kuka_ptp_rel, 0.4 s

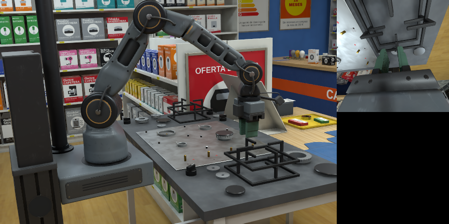R joints 26 25 102 1 53 -22, 469 -199 137, 0 1 -100, -8 -100 -1, 25. Torso joints 530. Base. Camera -214 -1127 470, 39 89 -22, 91 -41 -5

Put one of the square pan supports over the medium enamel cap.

PTP_REL {A1 0.87, A2 0.01, A3 -0.18, A4 -0.04, A5 0.04, A6 -1.35}
